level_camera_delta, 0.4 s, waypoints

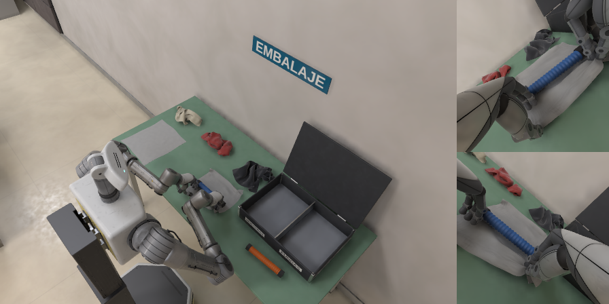R -43 1558 997, 0 100 0, 65 0 76, 0, tips 17 42 135, 25 53 135, 6 53 136, -11 51 131. L -184 1579 1116, 0 100 1, -74 1 -68, 41, tips 14 -22 134, 25 -80 136, 6 -79 136, -11 -80 131. Base. Camera 1603, 2 75 67, 100 -2 0

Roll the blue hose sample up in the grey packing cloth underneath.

R500500500t504533485i495483492m500491495r500500500 L501505499500500500501t500500500i500500500m500500500r500500500 B500500500
